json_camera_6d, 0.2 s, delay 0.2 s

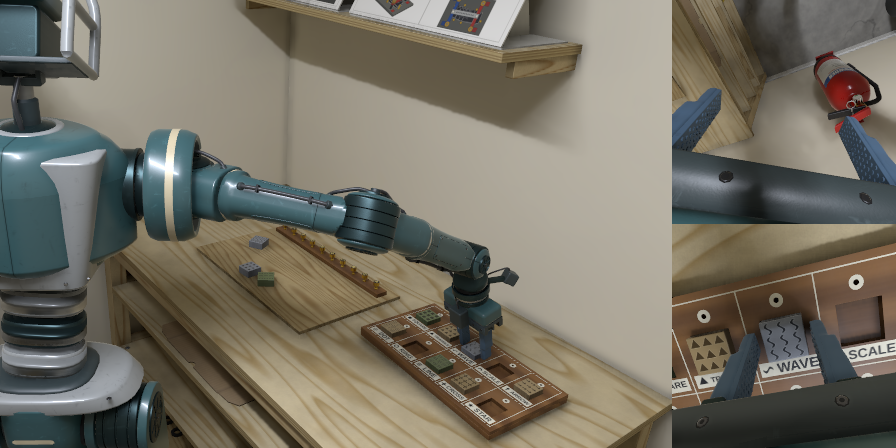R 273 237 1386, 16 83 53, 56 37 -74, 48. L -638 -278 1312, -5 91 41, -100 -2 -8, 110. Base. Camera 1688, 5 -91 -41
{"right": {"position": [0.273, 0.237, 1.386], "rotation": [0.813, -0.416, 0.406, 0.559, 0.366, -0.744], "gripper": 0.048}, "left": {"position": [-0.638, -0.278, 1.312], "rotation": [0.066, 0.411, -0.909, -0.996, -0.021, -0.081], "gripper": 0.110}, "base": [0.000, 0.000, 0.000]}

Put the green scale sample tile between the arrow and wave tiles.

{"right": {"position": [0.259, 0.209, 1.384], "rotation": [0.796, -0.427, 0.428, 0.584, 0.361, -0.727], "gripper": 0.048}, "left": {"position": [-0.638, -0.278, 1.312], "rotation": [0.066, 0.411, -0.909, -0.996, -0.021, -0.082], "gripper": 0.110}, "base": [0.000, 0.000, 0.000]}
